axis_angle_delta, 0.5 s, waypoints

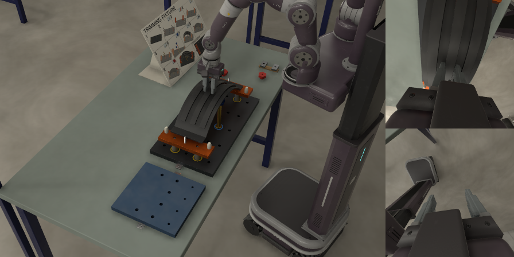R 76 -440 302, 0 -1 -100, 0 -100 1, 74. L 353 348 203, -1 2 -100, -97 -25 0, 23. Base. Camera -531 1424 1320, 48 -53 -69, -74 -67 0

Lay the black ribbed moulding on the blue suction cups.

right position: 0.0 0.0 0.0
left position: -0.1 0.5 -1.3; rotation: -0.97 -0.24 0.00 1.8; gripper: 1.8
base: 0.0 0.0 0.0
